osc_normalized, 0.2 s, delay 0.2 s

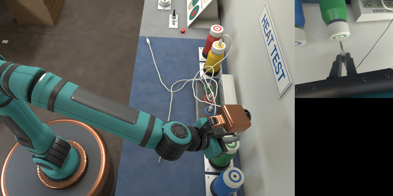R 791 6 234, 84 37 -40, -40 92 0, 13. Camera 581 -337 906, -9 55 -83, 99 15 -1

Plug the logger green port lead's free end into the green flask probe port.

[-0.001, 0.003, -0.040, 0.000, 0.000, 0.000, 0.99]
